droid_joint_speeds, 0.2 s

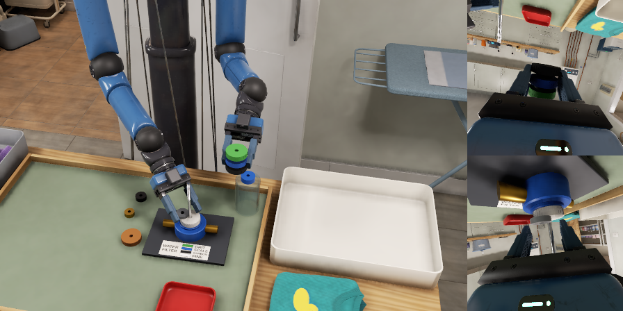R joints -30 10 74 8 -28 -9, 594 97 99, 69 47 -55, -56 83 0, 57. L joints 12 -12 118 34 -43 -35, 553 228 247, 92 -20 -35, 21 98 0, 53. Torso joints 832. Base. Camera 1611 207 1134, -77 1 -64, 0 100 1

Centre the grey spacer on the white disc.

[0.21, 0.07, 0.16, 0.67, -0.81, -0.94, 0.40, 0.01, 0.00, 0.00, 0.01, 0.00, -0.01, 0.54, 0.000, 0.000, 0.000, 0.00]
